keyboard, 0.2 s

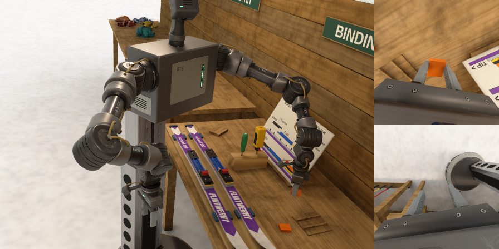R -69 883 1025, 0 100 0, -50 0 86, 58. L 561 938 1333, 7 99 11, 38 -13 92, 38. Base. Camera 1836, 3 44 90, 100 -8 0

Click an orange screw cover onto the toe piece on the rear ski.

L> a54 r11 w8 e15 l1 x10
